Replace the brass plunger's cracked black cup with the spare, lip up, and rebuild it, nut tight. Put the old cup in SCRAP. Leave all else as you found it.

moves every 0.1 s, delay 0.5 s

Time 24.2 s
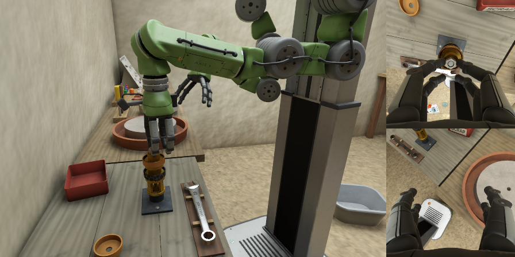C521 R497562483471582451421509561126t518426647i518574647m482574647r482426647e578555504 L478568390500600500465500594018t518517647i518483647m482483647r482517647e552515407

L494499505500443500500t501485494i500524489m500514494r500486494
L493499504500442500500t500485494m500513494
L492499502500442501500e491504499
L492499500500442501500e491504498
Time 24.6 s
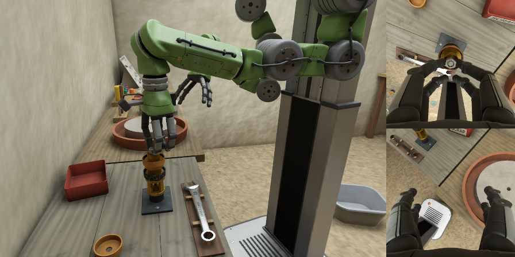C521 R497562483471582451421509561126t518426647i518574647m482574647r482426647e577555504 L477568391500600500442500582015t518515646i518484647m482491644r482509644e552516407

Re501497500 L492499499500442501500e490507498
L493499497500442500500
L494499495500443500500
L495499494500442501500
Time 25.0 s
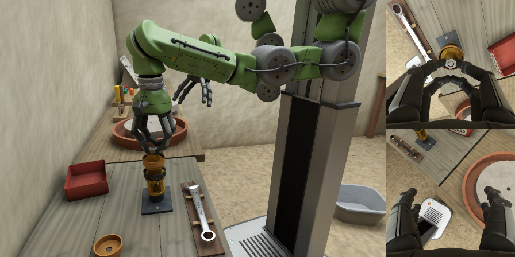C521 R497562483471582451421509561126t518426647i518574647m482574647r482426647e577555504 L475568392501600500403501524015t519515646i518484647m482495643r482506643e549520408

L496499493500442501500
L498499492500443500500
L500499492500442500500
L501499492500442500500
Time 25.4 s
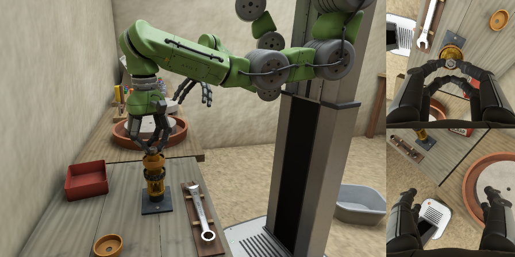C521 R497562483471582451421509561126t518426647i518574647m482574647r482426647e578554504 L471568392500600500417500444015t518515646i518484647m482495643r482506643e545522407

L503499492500442500500
L505499493499443500500e501504497
L507499494499443500500e504500499
L508499495500442500500e505500499
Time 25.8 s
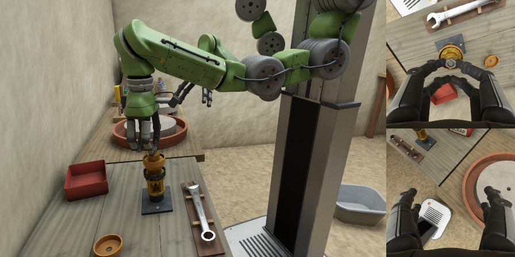C521 R497562483471582451421509561126t518426647i518574647m482574647r482426647e578554504 L469568388500600500496500400014t518515646i518484647m482495643r482506643e542525405

Re500501500 L509499497500442500500e507499499
L509499498500442500500e506499501
Re499501500 L509499500500442500500e508498501
Re499502500 L509499502500442500500e508498502
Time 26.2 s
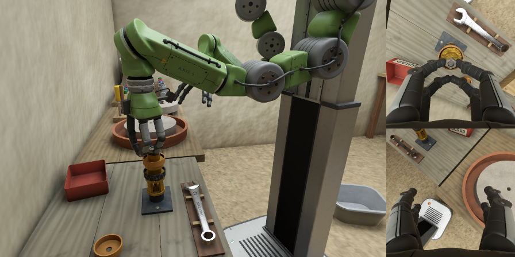C521 R497562483471582451421509561126t518426647i518574647m482574647r482426647e578554504 L471568385500600500571500429015t518515646i518484647m482495643r482506643e541528403

L509499504500442499500e506500503
L507499505500446499500t500491496i500515494m500508496r500492496e503504503
L505499505500457500500t500499499i500503499m500501499r500499499e503505502
L504499504500470500500t500501500i500499500m500499500r500501500
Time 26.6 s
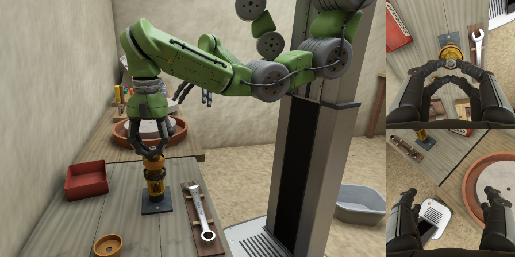C521 R497562483471582451421509561126t518426647i518574647m482574647r482426647e578554504 L473568384500600500600500495014t518515646i518485647m482495643r482506643e544528403

L502499502500485500500t500501500i500498500m500499500r500501500
L501500501t500502500i500497500m500498500r500502500
Lt500502500i500497500m500498500r500502500
Lt500505500i500496500m500491501r500509501
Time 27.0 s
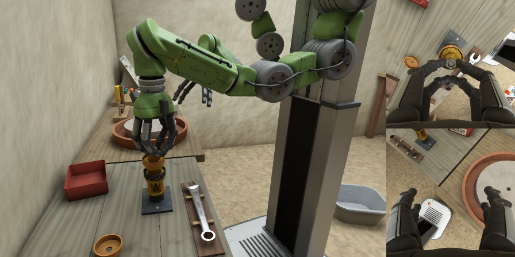C521 R497562483471582451421509561126t518426647i518574647m482574647r482426647e578554504 L477568385500600500572500569015t518515646i518484647m482494643r482506643e547529404

Lt500504500m500490502r500511502
Lt500502500m500490503r500510503
L501499500500502500500m500493502r500507502
L500499498500512500500
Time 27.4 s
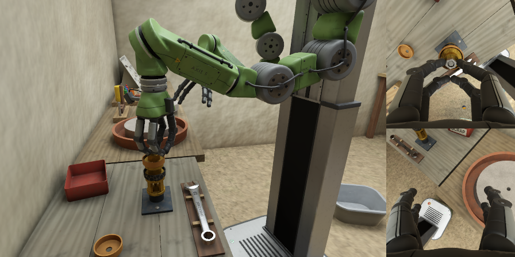C521 R497562483471582451421509561126t518426647i518574647m482574647r482426647e578555504 L477568386500600500551500586020t518518646i518482647m482492643r482508643e548530405

L499499497500525500500
L496499496500540500500
L495500496500551500500m500499500
L493499497500556500500
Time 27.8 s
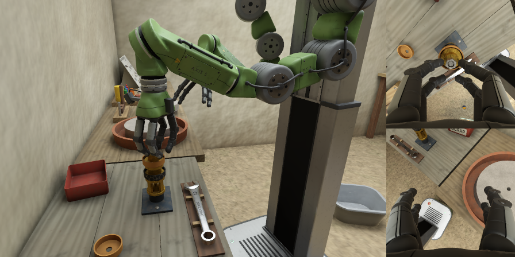C521 R497562483471582451421509561126t518426647i518574647m482574647r482426647e578555504 L477568386500600500551500586027t518522646i518479647m482482646r482518646e548530405

L493499498500557500500
L492498500500557501500
Re498500500 L492500502500557500500e496486500
L493499504500558500500e495486501
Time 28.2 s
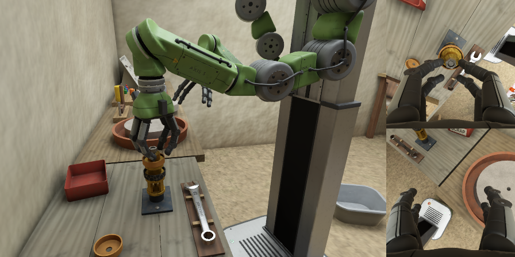C521 R497562483471582451421509561126t518426647i518574647m482574647r482426647e578555504 L476568384500600500582500557027t518522647i518479647m482479646r482521646e547528404

L494499505500557500500e496488501
Re501498500 L495499506500557501500e497488502
L496499507500558501500
L498499509500557500500
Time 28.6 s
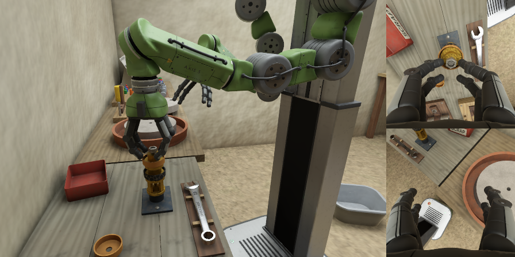C521 R497562483471582451421509561126t518426647i518574647m482574647r482426647e578555504 L473568384500600500599500488027t518522647i518479647m482479646r482521646e545524404

L500499509500557500500
L502499509500557500500
L503500509500558500500
L505499508500558500500
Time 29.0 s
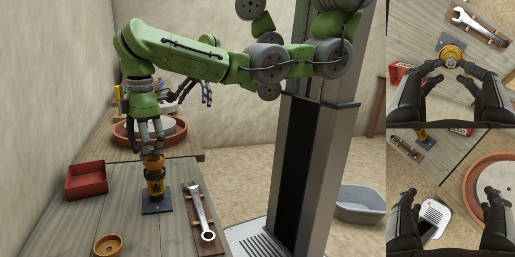C521 R497562483471582451421509561126t518426647i518574647m482574647r482426647e578554504 L470568385500600500558500419027t518522647i518479647m482479646r482521646e544518404

L507500507500558500500
L508499506500557500500
L509500504500557500500e508499502
L509499502500557500500e508503501
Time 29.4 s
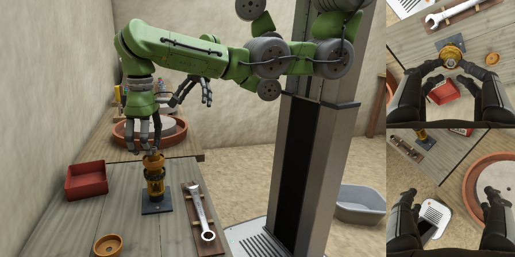C521 R497562483471582451421509561126t518426647i518574647m482574647r482426647e578554504 L469568389500600500470500405027t518522647i518479647m482479646r482521646e544515406

L510500501500558500500e507506501
L509499499500557500500e507505500
L509499497500558500500e507503499
L508499495500558500500e505502499
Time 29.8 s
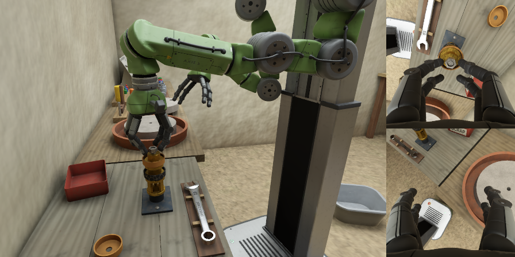C521 R497562483471582451421509561126t518426647i518574647m482574647r482426647e578554504 L471568392500600500414500449027t518522647i518479647m482479646r482521646e547512407

L508500494500556500500t500497500i500504499m500502500r500498500e504502498
L506500495500546500500t500495500i500506499m500508500r500496500e502503498
L504499496500534500500i500505500m500504500e501503498
L502499497500519500500t500495500i500504500m500504500r500496500
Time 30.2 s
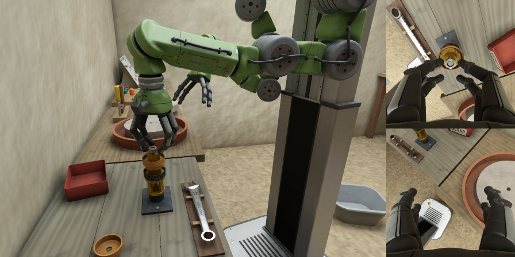C521 R497562483471582451421509561126t518426647i518574647m482574647r482426647e578555504 L475568392500600500404500529027t518522647i518479647m482479646r482521646e550514408

L501499499500505500500t500495500i500501500m500504500r500496500
L500499502500489500500t501500500i500499500
L499500504500475500500t500501500r500496501
L497500505500460500500t500493497i500510496m500506497r500494497
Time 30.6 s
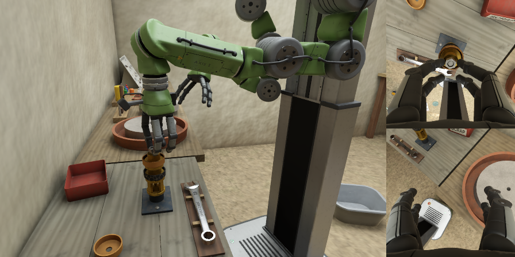C521 R497562483471582451421509561126t518426647i518574647m482574647r482426647e578555504 L478568390500600500457500590020t518518647i518482646m482482646r482518646e552515407

L496499506500449500500t500486495i500519493m500514494r500486494
L494499505500444500500t500482492i500525489m500520490r500481490
L493499504500442500500m500515493e491505500
L493499503500442500500t500483493i500524490m500513494
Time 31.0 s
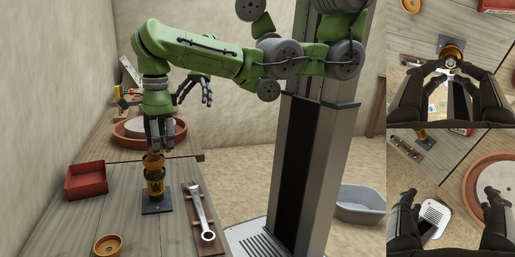C521 R497562483471582451421509561126t518426647i518574647m482574647r482426647e578555504 L478568390500600500457500590018t518516647i518483647m482487646r482514646e552515407

L492499501500443500500t500483493
L492499499500443500500
L493499498500443500500
L494499496500442500500
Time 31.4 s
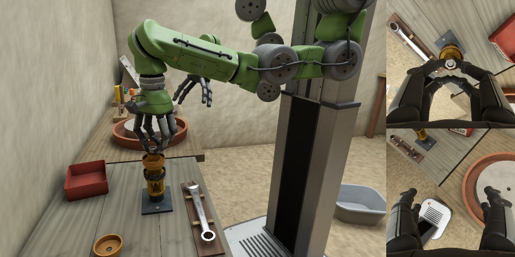C521 R497562483471582451421509561126t518426647i518574647m482574647r482426647e578555504 L475568392500600500408500538014t518515646i518485646m482495643r482506643e550519408

L495499495500442500500
L496499493500443500500
L497499493500443500500
L499499492499442500500
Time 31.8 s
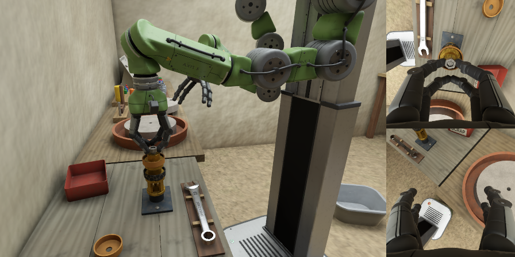C521 R497562483471582451421509561126t518426647i518574647m482574647r482426647e578555504 L472568392500600500409501458014t518514647i518484646m482495643r482506643e546521407

L501499492499442500500
L503499492500443500500
L505499493500443501500e501503497
L506499494500442500500e504499498
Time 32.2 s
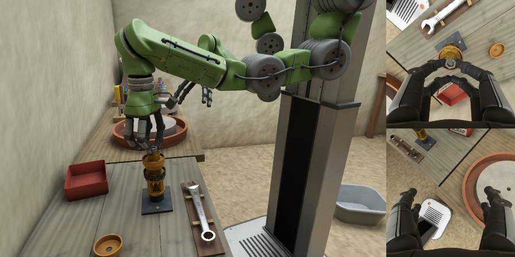C521 R497562483471582451421509561126t518426647i518574647m482574647r482426647e578555504 L470568390500600501460501408014t518514647i518485647m482495643r482506643e542525405

L507499495500442500500e505499498
Re500501500 L508499496500442500500e506499499
L509499498500442500500e507499500
Re500501500 L509499500500442500500e508498501
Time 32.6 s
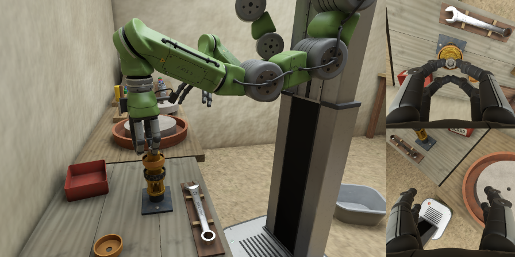C521 R497562483471582451421509561126t518426647i518574647m482574647r482426647e578555504 L470568386500600500541500409014t518515647i518485646m482495643r482506643e541528404

L509499502500442500500e508499502
L509499503500443500500e507501503
L508499505500445500500t500487495i500517493m500509496r500491496e505504503
L506499505500453500500t500496499i500506498m500503499r500497499e503506503
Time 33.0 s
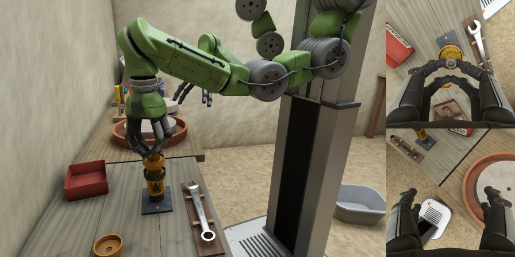C521 R497562483471582451421509561126t518426647i518574647m482574647r482426647e578554504 L473568384500600500598500479014t518515647i518485646m482495643r482506643e543528403

L504499504500465500500t500501500i500499500m500499500r500501500e502505502
L503499503500481500500t500501500m500499500r500501500
L502500501500493500500t500501500i500498500m500498500r500502500
L501500500t500502500m500498500r500502500
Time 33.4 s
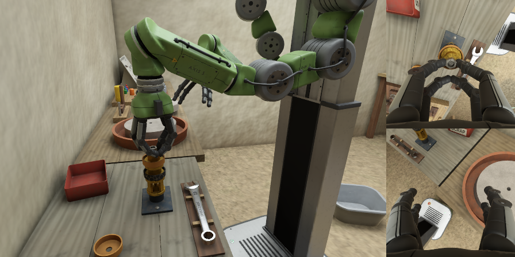C521 R497562483471582451421509561126t518426647i518574647m482574647r482426647e578554504 L476567384500600501582500557014t518515647i518485646m482495643r482506643e547528404

Lt500505499i500495499m500492500r500506500
Lt500506499m500489502r500509502
Lt500503499i500496500m500489502r500510502
Lr500508503
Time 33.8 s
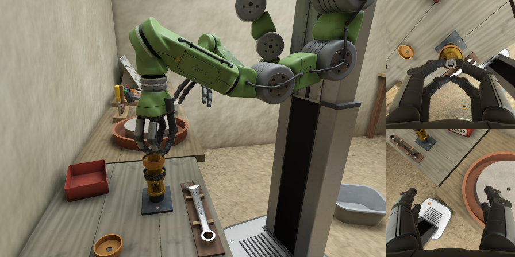C521 R497562483471582451421509561126t518426647i518574647m482574647r482426647e578555504 L478567386500600500551500586018t518517648i518483647m482493644r482508643e548530405

Lt500499500m500495502
Lm500497501r500503501
hold
hold
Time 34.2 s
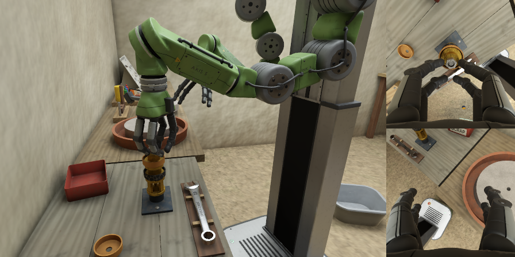C521 R497562483471582451421509561126t518426647i518574647m482574647r482426647e578555504 L477567386500600500551500586025t518522647i518480646m482487644r482513644e548530405

L500499499500512500500
L499499497500526500500
L497499496500541500500
L494499496500552500500
L493499497500557500500
L492499498500558501500
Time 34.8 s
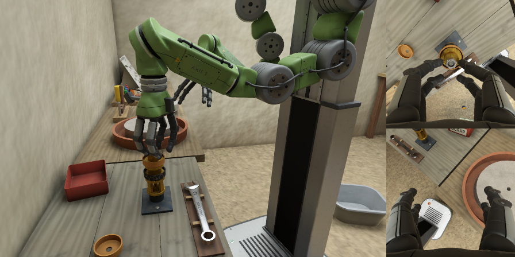C521 R497562483471582451421509561126t518426647i518574647m482574647r482426647e578555504 L477567386500600500551500586028t518522647i518478647m482479646r482521646e548530404

L492499500500558501500e496487500
Re502498500 L492499502500558501500e496485501
L493499504500559500500
L494499505500559500500
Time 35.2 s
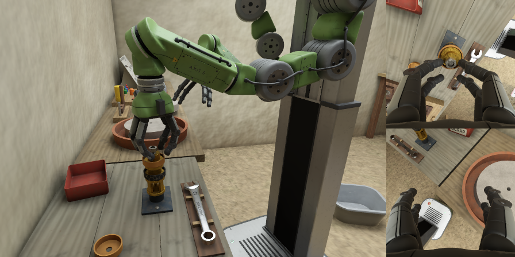C521 R497562483471582451421509561126t518426647i518574647m482574647r482426647e578555504 L476567384500600500582500557028t518522647i518478647m482479646r482521646e547527404

L495498507500558501500
L497500508500558501500
L499500509500558501500
L500499509500558500500
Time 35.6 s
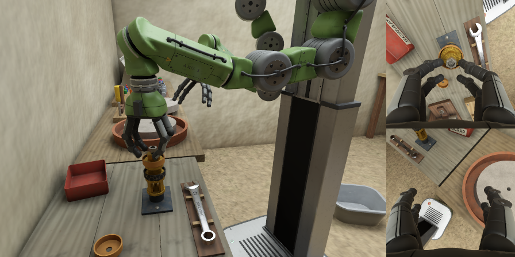C521 R497562483471582451421509561126t518426647i518574647m482574647r482426647e578554504 L472567384500600501594500467028t518522647i518478647m482479646r482521646e545522403

Re499501500 L502499509500558500500e502488504
L503499508500559500500e504489504
Re500500500 L505499508500558501500e506490504
L507499507500558501500e507496504
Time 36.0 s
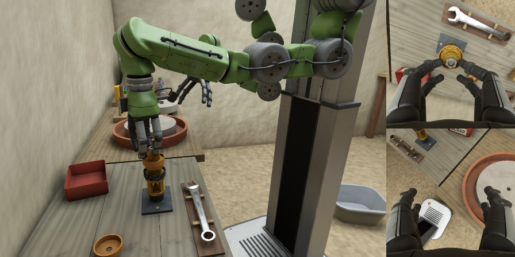C521 R497562483471582451421509561126t518426647i518574647m482574647r482426647e578554504 L470567386500600501537500407028t518522647i518478647m482479646r482521646e543517404

L509499506500558500500e508500503
L509499504500558500500e507502502
L509499502500558500500e508502502
L510500500500558500500e508504501
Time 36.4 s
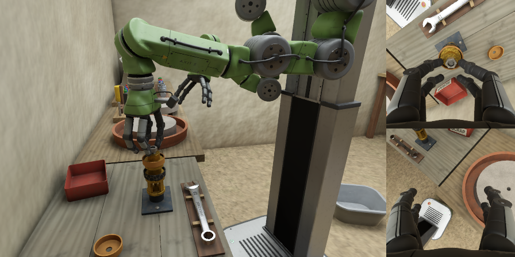C521 R497562483471582451421509561126t518426647i518574647m482574647r482426647e578554504 L470567390500600501456501410028t518522647i518478647m482479646r482521646e544513406

L510500498500559500500e508505500
L509500496500559500500e507505499
L508499494500559500500e505503499
L507499494500556500500t500497500i500503500m500502500r500498500e504503498
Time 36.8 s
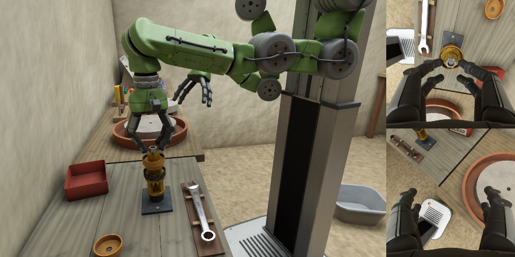C521 R497562483471582451421509561126t518426647i518574647m482574647r482426647e578554504 L473567392500600500404500473028t518522647i518478647m482479646r482521646e548512407

L505499494500547500500t500495500i500505500m500504500r500496500
L503500496500535500500t500495500i500505500m500504500r500496500
L502500498500520500500t500495500i500505500m500504500r500496500
L501499500500505500500t500495500i500505500m500504500r500495500
